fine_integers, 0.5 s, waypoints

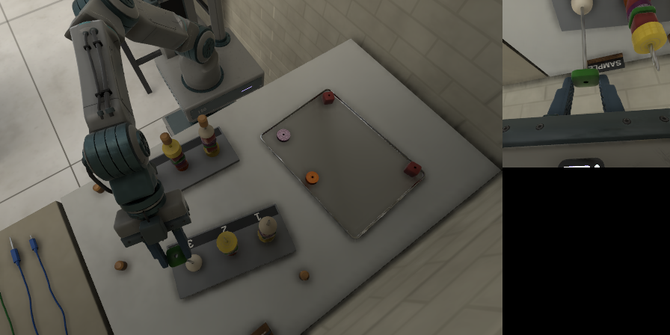R 683 -314 187, 59 -10 -80, 16 99 0, 34. Base. Camera 804 -213 712, -35 20 -92, 51 86 -1
68325,-31352,18719,2033,24876,-744,3352,0,0,0

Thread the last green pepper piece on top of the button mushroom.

68365,-31361,12128,2087,24881,-713,3217,-45,0,4
